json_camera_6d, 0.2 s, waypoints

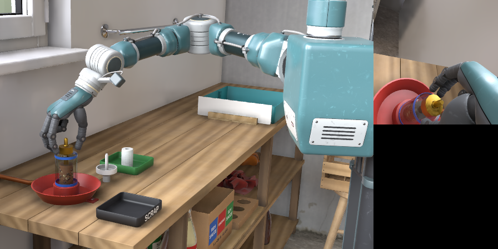R -284 51 1286, -6 97 25, -81 10 -57, 42, tips 15 18 124, 24 76 125, 6 75 125, -10 40 66, -21 39 59. Base. Camera 502, 4 -97 -25
{"arm": {"position": [-0.284, 0.051, 1.286], "rotation": [0.577, 0.240, -0.781, -0.815, 0.103, -0.571], "gripper": 0.042, "thumb": [0.015, 0.018, 0.124], "index": [0.024, 0.076, 0.125], "middle": [0.006, 0.075, 0.125], "ring": [-0.010, 0.040, 0.066], "little": [-0.021, 0.039, 0.059]}, "base": [0.000, 0.000, 0.000]}

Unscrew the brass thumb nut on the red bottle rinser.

{"arm": {"position": [-0.284, 0.051, 1.286], "rotation": [0.270, 0.258, -0.928, -0.961, 0.016, -0.276], "gripper": 0.042, "thumb": [0.015, 0.018, 0.125], "index": [0.023, 0.076, 0.125], "middle": [0.006, 0.075, 0.125], "ring": [-0.010, 0.040, 0.066], "little": [-0.021, 0.039, 0.059]}, "base": [0.000, 0.000, 0.000]}
